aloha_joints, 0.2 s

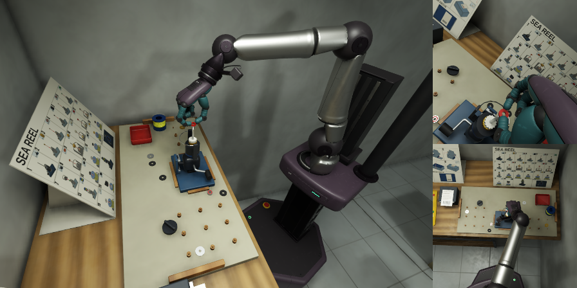R joints 59 10 23 89 23 53 -37, 493 -232 1083, 2 12 -99, 99 -14 1, 4, tips 18 33 106, 19 59 108, 6 45 64, -10 42 57, -22 41 52. Torso joints 576. Base. Camera 809 232 1484, -52 -57 -64, -79 61 9
[1.025, 0.179, 0.397, 1.549, 0.410, 0.930, -0.639, 0.04, 0.018, 0.033, 0.106, 0.019, 0.059, 0.108, 0.006, 0.045, 0.064, -0.010, 0.042, 0.057, -0.022, 0.041, 0.052, 0.576, 0.000, 0.000, 0.000]

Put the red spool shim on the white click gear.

[1.038, 0.207, 0.396, 1.521, 0.443, 0.982, -0.635, 0.00, 0.018, 0.036, 0.105, 0.019, 0.056, 0.106, 0.006, 0.045, 0.064, -0.010, 0.042, 0.058, -0.022, 0.041, 0.052, 0.576, 0.000, 0.000, 0.000]
